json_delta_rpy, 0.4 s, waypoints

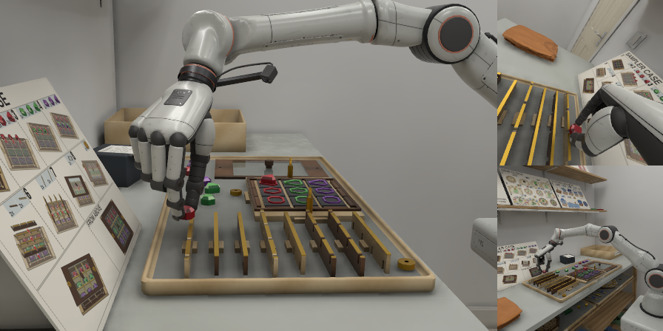R 805 164 79, 1 2 -100, 46 89 2, 9, tips 21 43 177, 23 84 179, 9 63 95, -14 59 84, -31 57 76. Base. Camera 765 954 332, -7 -97 -23, -100 7 2

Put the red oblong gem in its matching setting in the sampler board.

{"arm": {"position": {"x": -73.7, "y": -73.5, "z": 1.0}, "rotation": {"roll": -0.3, "pitch": 0.1, "yaw": -28.0}, "grip": 0.00, "thumb": {"thumb_x": 0.4, "thumb_y": 6.4, "thumb_z": -1.4}, "index": {"index_x": 0.0, "index_y": -5.2, "index_z": -1.8}, "middle": {"middle_x": -0.1, "middle_y": 0.0, "middle_z": 0.3}, "ring": {"ring_x": -0.3, "ring_y": 0.6, "ring_z": -0.1}, "little": {"little_x": 0.4, "little_y": -0.1, "little_z": -0.3}}}
